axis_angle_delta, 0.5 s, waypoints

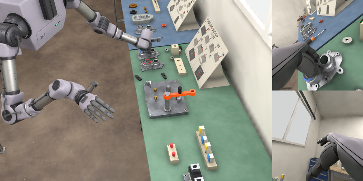R 569 -331 465, 88 -15 -44, 32 -50 80, 96, tips 15 -12 123, 26 105 124, 5 106 125, -16 106 122, -40 102 103. L 290 682 31, 0 0 -100, 47 -88 0, 22, tips 17 -30 123, 22 -63 125, 5 -70 124, -14 -78 122, -33 -71 109. Base. Camera 1060 -1046 1333, -35 67 -66, 91 41 -7

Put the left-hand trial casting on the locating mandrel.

right position: 0.0 0.0 0.0; rotation: 0.47 0.07 0.88 0.1
left position: -0.1 -0.1 0.9; rotation: 0.17 0.06 -0.98 0.1; gripper: 0.5; thumb: 0.1 -2.8 -1.1; index: -0.2 1.9 -0.7; middle: 0.0 0.7 -0.2; ring: 0.0 0.5 -0.1; little: 0.0 0.3 0.0
base: 0.0 0.0 0.0
